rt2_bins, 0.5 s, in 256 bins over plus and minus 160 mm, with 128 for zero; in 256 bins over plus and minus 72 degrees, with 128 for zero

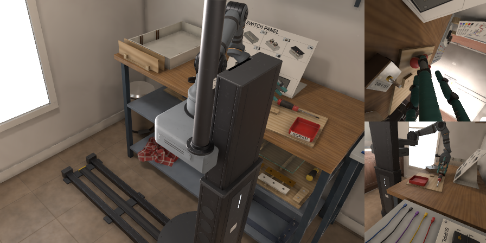R 9 -517 931, -86 -12 -49, -12 -90 43, 54. Base. Camera -528 802 1745, 52 -60 -60, -73 -68 5

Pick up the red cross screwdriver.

0 122 126 123 128 128 128 147 128 128 128
